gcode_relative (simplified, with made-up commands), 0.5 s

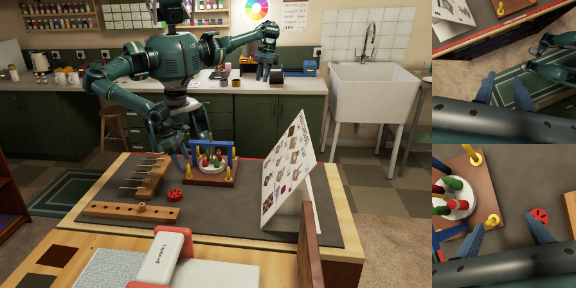R 558 -227 127, 24 25 -94, 72 -69 0, 72. L 400 272 330, 8 -31 -95, -97 -26 0, 32. Base. Camera 1513 -604 734, -77 43 -47, 50 86 -5

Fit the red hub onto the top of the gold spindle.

T1 G91 G1 X38.7 Y-57.8 Z-51.3 A-2.9 B2.4 C-9.5 S72.4
